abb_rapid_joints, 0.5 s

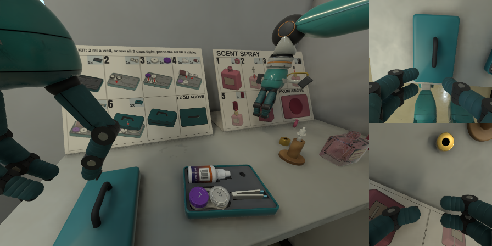R joints 76 78 -65 91 94 -80 -91, 500 -373 58, -4 5 -100, -50 86 6, 22, tips 0 -20 129, 12 19 131, -12 19 131. L joints 146 44 -125 132 -72 41 4, 316 76 117, 0 1 -100, -1 -100 -1, 30, tips 0 24 146, 12 -23 147, -12 -23 147. Torso joints 446. Base. Head -14 26. Camera 194 -23 218, 87 -22 -44, -25 -97 0
T_ROB_R: MoveAbsJ [76.2,78.4,-65.0,90.5,93.8,-80.1,-90.7], vmax, fine, tool0;
T_ROB_R: g_MoveTo 22.0;
T_ROB_R: Set_thumb [0.0,-20.1,129.3];
T_ROB_R: Set_index [11.5,19.1,130.6];
T_ROB_R: Set_middle [-11.5,18.9,130.8];
T_ROB_L: MoveAbsJ [146.3,43.5,-125.4,132.4,-71.8,40.9,4.0], vmax, fine, tool0;
T_ROB_L: g_MoveTo 29.6;
T_ROB_L: Set_thumb [0.0,23.8,145.6];
T_ROB_L: Set_index [11.5,-22.9,146.9];
T_ROB_L: Set_middle [-11.5,-22.9,146.7];
Set_torso [446.1];
Set_base [0.0,0.0,0.0];
Set_head [-14.2,25.8];

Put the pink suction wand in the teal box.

T_ROB_R: MoveAbsJ [72.5,80.6,-62.7,71.1,97.5,-80.6,-95.5], vmax, fine, tool0;
T_ROB_R: g_MoveTo 22.4;
T_ROB_R: Set_thumb [0.0,-19.8,129.3];
T_ROB_R: Set_index [11.5,19.5,130.6];
T_ROB_R: Set_middle [-11.5,18.5,130.7];
T_ROB_L: g_MoveTo 30.0;
T_ROB_L: Set_thumb [0.0,23.3,145.5];
T_ROB_L: Set_index [11.5,-22.3,146.6];
T_ROB_L: Set_middle [-11.5,-22.4,146.6];
Set_head [-14.3,25.7];
